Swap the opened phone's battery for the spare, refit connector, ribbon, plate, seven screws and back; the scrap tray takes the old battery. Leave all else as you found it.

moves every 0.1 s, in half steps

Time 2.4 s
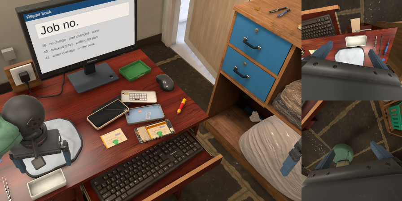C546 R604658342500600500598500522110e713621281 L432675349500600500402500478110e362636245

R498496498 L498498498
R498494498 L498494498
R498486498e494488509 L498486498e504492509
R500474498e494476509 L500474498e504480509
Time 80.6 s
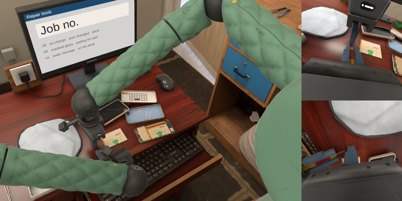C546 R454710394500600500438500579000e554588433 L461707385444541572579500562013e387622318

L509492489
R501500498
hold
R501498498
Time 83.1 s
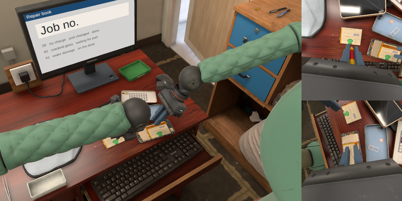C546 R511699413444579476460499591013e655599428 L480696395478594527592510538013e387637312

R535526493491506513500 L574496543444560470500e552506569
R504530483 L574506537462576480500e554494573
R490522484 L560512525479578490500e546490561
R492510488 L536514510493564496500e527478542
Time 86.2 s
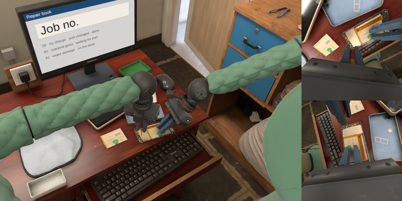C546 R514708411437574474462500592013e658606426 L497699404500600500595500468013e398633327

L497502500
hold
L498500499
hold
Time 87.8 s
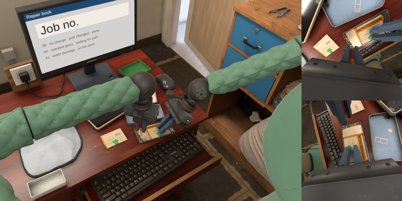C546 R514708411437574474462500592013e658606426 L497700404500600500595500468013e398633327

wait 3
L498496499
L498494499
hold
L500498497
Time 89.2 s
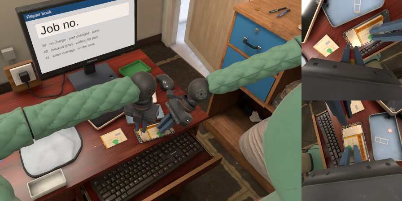C546 R514708411437574475462500592013e658606426 L497700404500600500595500468013e398634327

L498502499500452500500
L498504499500404500500
L498504499500384500500
L500504497500380500500
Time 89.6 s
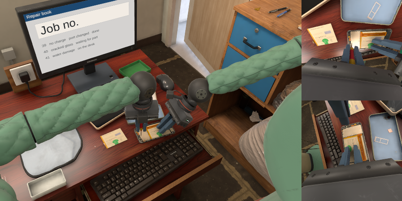C546 R514708411437574475462500593013e658606426 L496700404500600500598500522013e399639325

L500504497501380498500
L500502497501380498500
L498502496500382500500
L498502496500380500500
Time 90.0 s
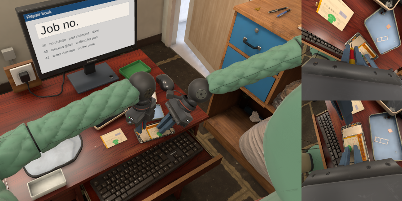C546 R514708411438574475462500592013e658606426 L496700404500600500547500588013e401649322

L500502497500380500500e519548490
L501502496500382500500
L501502496500384500500
L501502496500382500500
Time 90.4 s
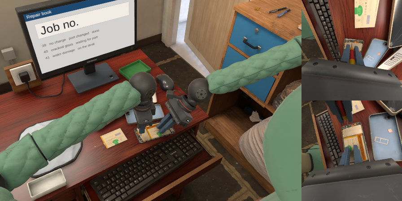C546 R514708411438574474462500592013e658606426 L496700404499600501464499593013e404659319

L500502497498380499500
L500502497500380497500
L501502496501380498500
L501502496500380500500
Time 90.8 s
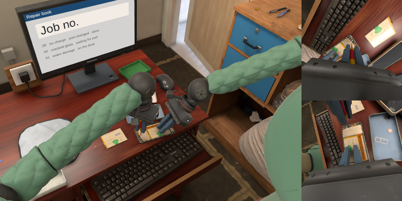C546 R514708411438574474462500592013e658606426 L496700404500600501405499532013e411672315

L503502497498382499500
L503502497500382497500
L501502498501382498500e554562483
L501502498501382498500
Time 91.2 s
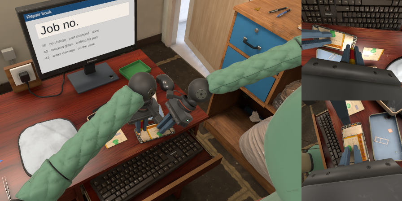C546 R514708411438574474462500592013e658606426 L496700404499600500414500449013e421685312

L501502498501384498500e561558484
L500502497500392500500e542536491
L500498497498428499500e516510500
L500492497498476499500
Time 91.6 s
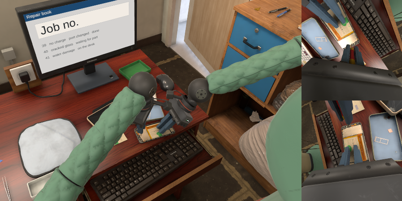C546 R514708411437574474462500592013e658606426 L497700404500600500469500405013e429692309

L500490497500538500500e471468515
L500492497500588500500e448444521
L497496497500610500500
L500498497500618500500
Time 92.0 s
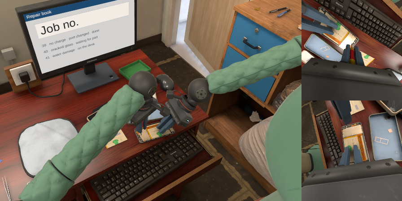C546 R514708411438574474462500592013e658606426 L497699404499600500435500424013e420683312

L500496497501618498500
L498494499498620499500
L498496499498618499500
L501496498500616500500
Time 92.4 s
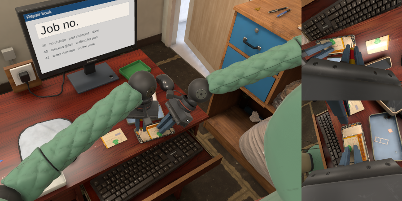C546 R514708411438574474462500592013e658606426 L497699404500600500401500510013e411670316

L498498499500618500500
L497496497500618500500e472440521
L498496499501620498500
L498496499501616498500
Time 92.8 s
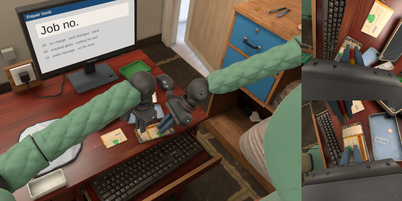C546 R514708411438574474462500592013e658606426 L496699404500600500444500583013e404658319

L498498499500616500500
L498496499500620500500
L500496497500620500500
L500496497500620500500
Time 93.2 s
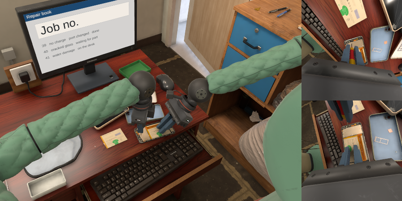C546 R514708411438574474462500592013e658606426 L496699404500600500526500597013e400648322

L501498498500620500500
L500498500500618500500
L500496500501618498500e494456516
L500496497501612498500
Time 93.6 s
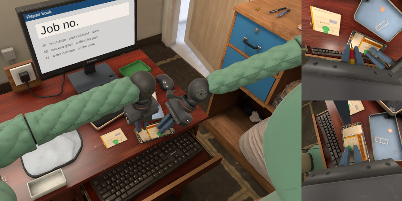C546 R514708411438574474462500592013e658606426 L496699404500600500585500553013e398638325

L500496497501614498500
L500498497502610501500
L500498497502578501500
L501498498500536500500
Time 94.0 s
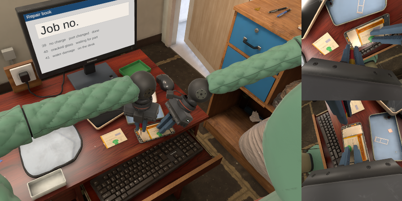C546 R514708411438574474462500592013e658606426 L496699404500600501596500472013e397631327

L500500497500508500500
L498500499
L498500499
L500500497499500502500
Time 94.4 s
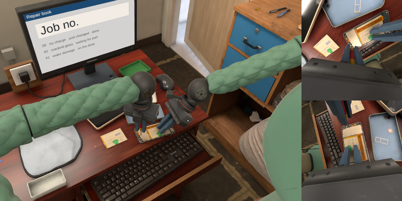C546 R514708411438574474462500592013e658606426 L496700404500600500595500468013e397631327

hold
hold
L500498497
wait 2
L500494497501500498500
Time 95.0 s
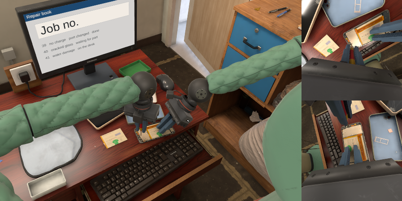C546 R514708411438574474462500592013e658606426 L497700404499600500595501468013e398631328

hold
hold
hold
L501498498
L501500498
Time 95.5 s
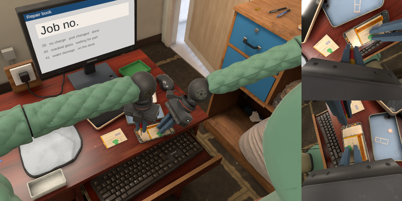C546 R514708411438574474462500592013e658606426 L497700404500600500595500468013e397631328

hold
L500500497
hold
L500498497499500502500
hold
